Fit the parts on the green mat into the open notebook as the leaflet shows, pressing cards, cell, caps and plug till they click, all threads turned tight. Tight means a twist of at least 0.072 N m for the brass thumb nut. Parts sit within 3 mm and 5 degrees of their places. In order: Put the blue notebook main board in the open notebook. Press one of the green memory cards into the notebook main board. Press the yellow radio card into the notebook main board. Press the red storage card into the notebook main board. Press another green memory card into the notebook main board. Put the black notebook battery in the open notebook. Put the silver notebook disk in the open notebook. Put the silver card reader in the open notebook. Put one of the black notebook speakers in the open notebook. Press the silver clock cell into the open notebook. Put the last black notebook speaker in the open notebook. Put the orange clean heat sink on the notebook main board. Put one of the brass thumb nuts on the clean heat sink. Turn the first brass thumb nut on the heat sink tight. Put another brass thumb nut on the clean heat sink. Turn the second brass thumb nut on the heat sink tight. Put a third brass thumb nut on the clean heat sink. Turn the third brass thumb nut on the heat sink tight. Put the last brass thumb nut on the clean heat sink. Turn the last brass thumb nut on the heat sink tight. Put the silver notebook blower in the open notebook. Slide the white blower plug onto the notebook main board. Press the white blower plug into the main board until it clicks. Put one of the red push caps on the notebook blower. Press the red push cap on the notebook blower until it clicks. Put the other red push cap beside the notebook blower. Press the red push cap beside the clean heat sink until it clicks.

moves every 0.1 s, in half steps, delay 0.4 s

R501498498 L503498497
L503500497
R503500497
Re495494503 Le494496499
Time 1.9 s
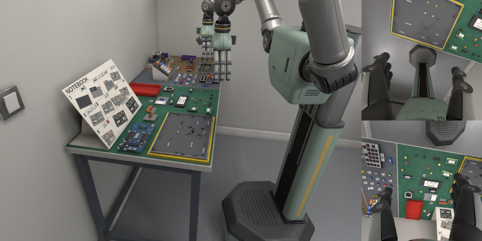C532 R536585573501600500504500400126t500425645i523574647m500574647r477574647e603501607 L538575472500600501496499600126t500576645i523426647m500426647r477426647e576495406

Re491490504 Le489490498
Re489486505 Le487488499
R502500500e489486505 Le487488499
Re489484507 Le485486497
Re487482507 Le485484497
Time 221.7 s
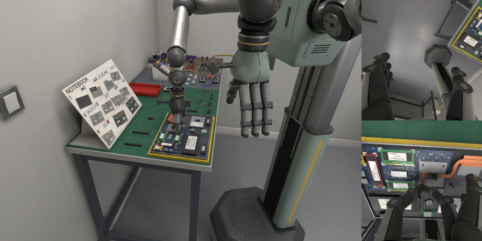C532 R498642472501600500484500599000t500493645i523591638m500507647r477591637e505522530 L538566368500600501483499598126t500576645i523426647m500426647r477426647e600485333

R502520504500544500500e503542512
R504516502500590498500
R504516504500608498500m500496500
R504516504500610500500
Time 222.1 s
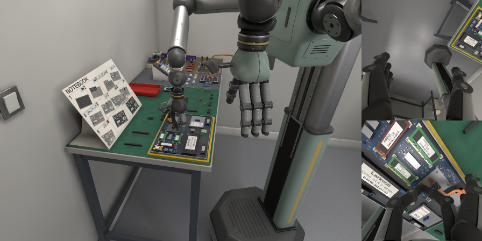C532 R498643472500600500432500573000t500492645i523591638m500506646r477591638e505524530 L538565368500600501483499598126t500576645i523426647m500426647r477426647e600484333

R504516504500614500500t500504499
R504516502500614498500m500495500
R504516502498614498500
R504516504498612500500t500504499e509530507
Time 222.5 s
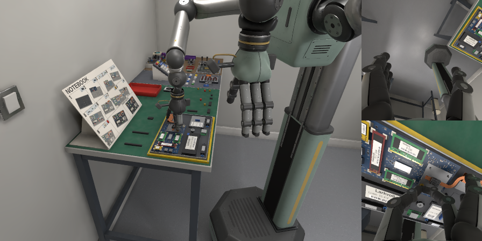C532 R498643472500600500488500599000t500493645i523591638m500506644r477591638e506531534 L538566368500600501483499598126t500576645i523426647m500426647r477426647e600484333

R504518502500612500500e508526501
R504518502500614500500e508530503
R504518502500612500500e511538507
R502518502500612498500
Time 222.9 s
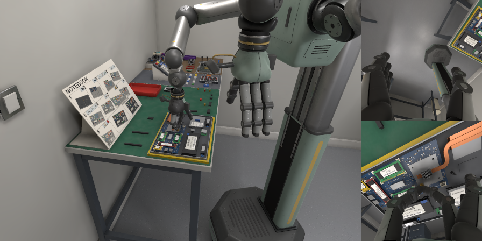C532 R498643472500600499566500575000t500493645i523591638m500506645r477591638e507537537 L538566368500600501483499598126t500576645i523426647m500426647r477426647e600484333

R502518502500614498500e510532503
R502518502500614500500e506516499
R502518502500612500500e504512498
R502518504500612500500e502508498
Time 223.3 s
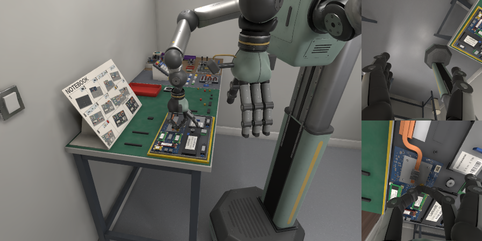C532 R498643472500600500600500502000t500493645i523591638m500506645r477591638e509542539 L538566368500600501483499598126t500576645i523426647m500426647r477426647e600484333

R502518504500612500500e504512500
R500518504500612500500e502506496
R500518504500614500500e504510496
R503518506500612500500e504512498
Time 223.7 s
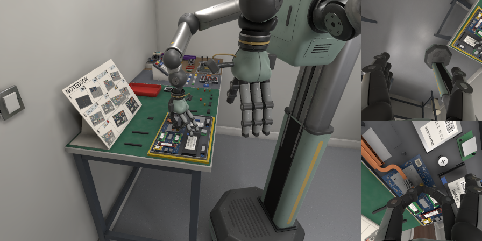C532 R498643472500600500567500426000t500493645i523591638m500506645r477591638e509543539 L538566368500600501483499598126t500576645i523426647m500426647r477426647e600484333

R503518506500612498500e504512498
R503518506500604498500e502508496
R503518506500568500500e500502496
Re502506496
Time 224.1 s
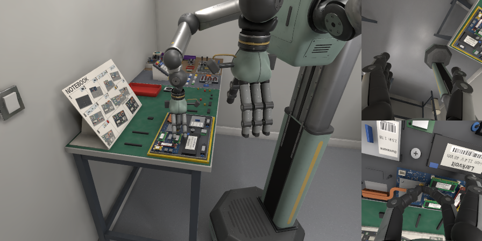C532 R498643472500600500490500400000t500492645i523591638m500505645r477591638e509544539 L538566368500600501483499598126t500576645i523426647m500426647r477426647e600484333

hold
hold
R503504506
R503494506500494498500t500502499i500503498m500498500r500503498e494482497
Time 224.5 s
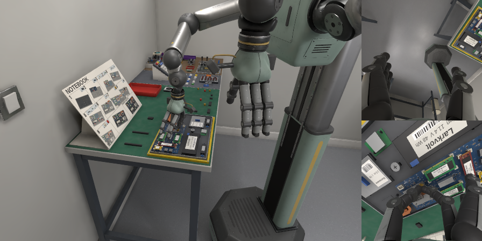C532 R498643472500600499436499423000t500492645i523591638m500505645r477591638e509543539 L538566368500600501483499598126t500576645i523426647m500426647r477426647e600484333

R502492504500456498500t500499499i500508494m500501500r500508494e489466491
R502494502500414500500t500496500i500511491m500504501r500511492e488462485
R504496502500394502500t500496500r500509493
R502498504500390502500t500502500m500499500
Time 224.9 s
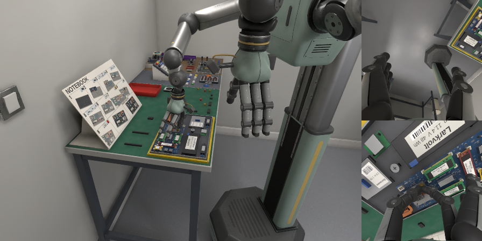C532 R498642472500600500436500423000t500492645i523591638m500506646r477591638e509541539 L538566368500600501483499598126t500576645i523426647m500426647r477426647e600484333

R502498504500390500500t500501500m500499500
R500500502500390500500t500504499i500499501m500495498r500499500
R500500502500388500500t500503498i500498502m500495498r500499501
R502498502500390500500i500497503r500498501
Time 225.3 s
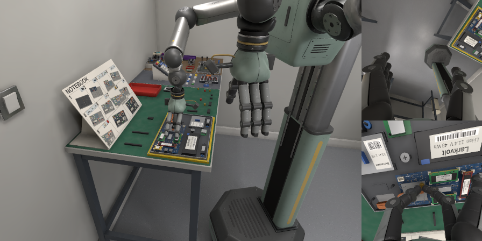C532 R498642472500600500495500400002t500489645i523601630m500509647r477602630e507534537 L538566368500600501483499598126t500576645i523426647m500426647r477426647e600484333

R502498500498390500500t500503499i500496504r500499501
R502498500500390500500i500495504
R500498502500392500500i500494505r500496503e495466474
R500498502500390500500i500495504r500499501e496478480
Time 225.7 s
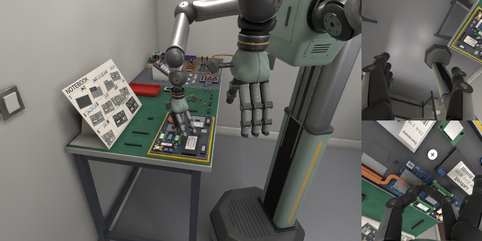C532 R498642472500600500571500430000t500492644i523601630m500507646r477598634e505529534 L538566368500600501483499598126t500576645i523426647m500426647r477426647e600484333

R502500502500388500500i500495503
R502500504500388500500i500498502r500499500e500504498
R500496502498390500500i500498501r500499500
R502500504500390500500i500499501e502502502
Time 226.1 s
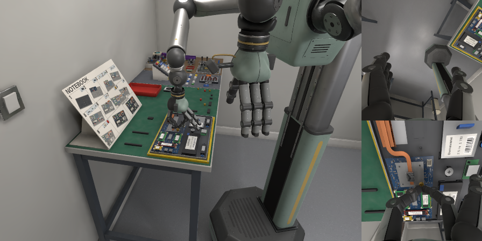C532 R498642472500600500600500505000t500492645i523595635m500506646r477595635e505523530 L538566368500600501483499598126t500576645i523426647m500426647r477426647e600484333

R502498502500390500500i500502498r500497502e502506502
R502502502500390500500e499502494
R502502504500388500500e500500500
R502496502498390500500e500496502
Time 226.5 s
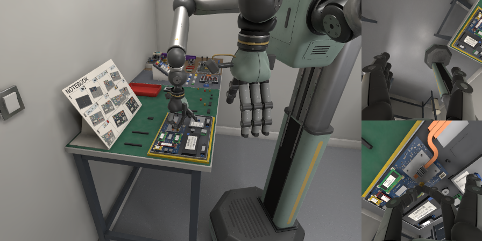C532 R498642472501600500562500578000t500492645i523593638m500506646r477594636e505522530 L538566368500600501483499598126t500576645i523426647m500426647r477426647e600484333

R500496502498392500500e500498498
R502502502500398502500
R502512502500436502500e501512494
R502522502500486500500e502532502
